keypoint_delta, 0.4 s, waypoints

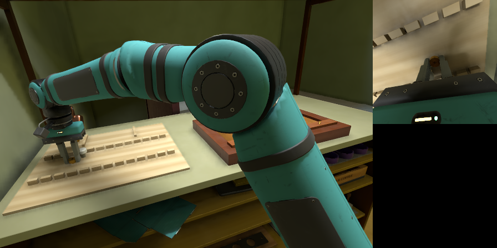R -402 323 564, 0 100 0, -98 0 -21, 23. Base. Camera 346, -2 37 93, 100 7 0

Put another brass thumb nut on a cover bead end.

R499486500478499495523499505 B500500500
